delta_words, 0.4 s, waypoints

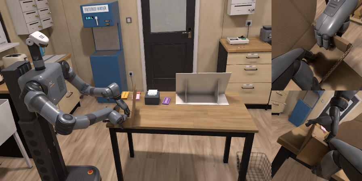R -173 912 1280, 5 98 21, 24 -22 95, 9, tips 16 32 123, 25 57 121, 6 58 121, -14 60 121. L -200 885 1389, -35 93 12, -90 -37 25, 96, tips 18 8 121, 29 -106 123, 6 -107 124, -18 -107 121. Base. Camera 1725, -4 44 90, 100 8 0

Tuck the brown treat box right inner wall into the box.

R down 20 near 1 tipleft 1 close 9t502507499i500502501m500504500r500498499 L left 5 down 19 cw 1 tipleft 5t499499501i500499500m499497502r500499500 B500500500
